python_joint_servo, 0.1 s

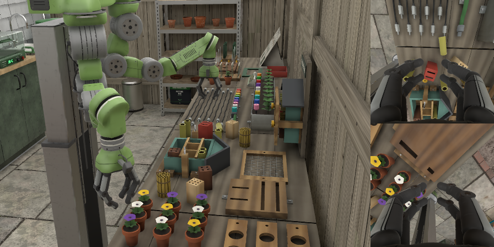R joints 61 -13 87 39 121 148 -166, 297 -570 208, 0 0 -100, -71 -71 0, 20, tips 19 -18 147, 18 18 147, -18 18 146, -18 -18 147. L joints 36 -25 88 51 118 151 -99, 405 430 192, -1 0 -100, 100 0 -1, 35, tips 18 26 147, 18 -25 147, -18 -25 146, -18 25 147. Torso joints 817. Base. Camera 660 -1471 771, -18 92 -35, 98 18 -3
right.servo_j([1.073, -0.232, 1.518, 0.681, 2.106, 2.580, -2.899])
right.gripper.move(0.020)
right.move_thumb(0.019, -0.018, 0.147)
right.move_index(0.018, 0.018, 0.147)
right.move_middle(-0.018, 0.018, 0.146)
right.move_ring(-0.018, -0.018, 0.147)
left.servo_j([0.632, -0.432, 1.539, 0.883, 2.053, 2.633, -1.722])
left.gripper.move(0.035)
left.move_thumb(0.018, 0.026, 0.147)
left.move_index(0.018, -0.025, 0.147)
left.move_middle(-0.018, -0.025, 0.146)
left.move_ring(-0.018, 0.025, 0.147)
torso.move(0.817)
base.move(0.000, 0.000, 0.000)

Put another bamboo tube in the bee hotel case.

right.servo_j([1.064, -0.223, 1.510, 0.678, 2.105, 2.579, -2.889])
right.move_middle(-0.018, 0.018, 0.147)
left.servo_j([0.627, -0.415, 1.528, 0.874, 2.054, 2.630, -1.715])
left.move_index(0.018, -0.026, 0.146)
base.move(-0.046, -0.019, 0.000)
